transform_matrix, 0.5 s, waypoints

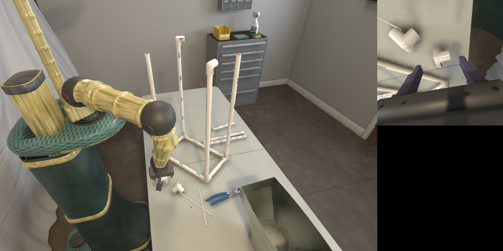R 311 -87 97, 1 39 -92, -100 2 0, 76. Camera 319 -742 919, 16 77 -61, 97 -22 -3
matrix: -0.020 -1.000 0.011 0.311 -0.923 0.023 0.385 -0.087 -0.385 -0.002 -0.923 0.097; gripper: 0.076

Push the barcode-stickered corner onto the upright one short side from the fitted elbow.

matrix: 0.003 -1.000 -0.003 0.311 -0.922 -0.004 0.386 -0.044 -0.386 0.001 -0.922 0.022
